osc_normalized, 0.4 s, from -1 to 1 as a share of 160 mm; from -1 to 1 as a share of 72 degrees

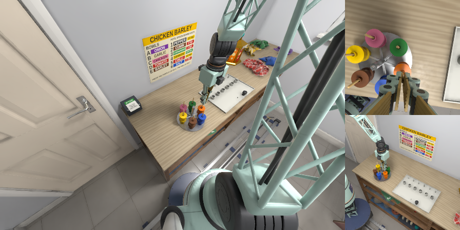R 551 -36 177, 0 0 -100, 57 -82 -1, 4. Base. Camera 53 205 735, 58 -4 -81, -7 -100 0

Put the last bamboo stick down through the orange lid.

[0.001, 0.000, -0.107, 0.000, 0.000, 0.000, 1.00, 0.000, 0.000, 0.000]
